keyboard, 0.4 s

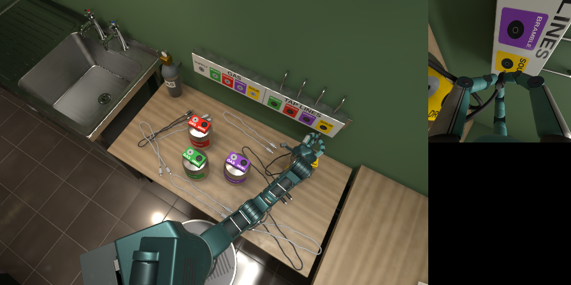R 417 1002 450, 67 26 70, 40 -92 -5, 13, tips 0 -13 151, 15 9 151, -12 7 150. Base. Camera 1293, -2 91 41, 100 2 0

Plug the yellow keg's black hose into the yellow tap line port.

> f1 w1 x13
